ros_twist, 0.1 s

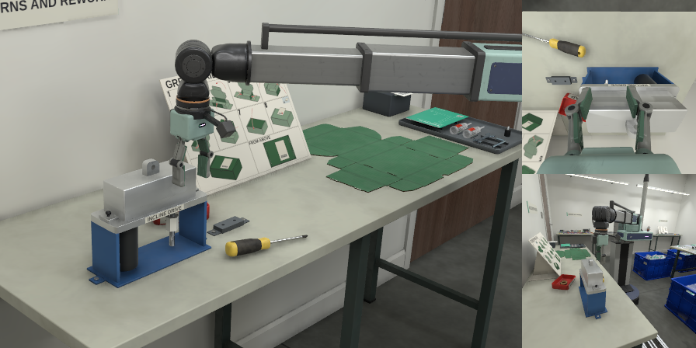R 673 -565 974, 0 0 -100, 100 4 0, 56. Camera 1678 520 1581, -69 -62 -38, -68 73 5

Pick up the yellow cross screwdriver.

twist: {linear: {x: -0.210, y: 0.081, z: -0.155}, angular: {x: -0.01, y: -0.02, z: 1.66}}
gripper: {position: 0.056}
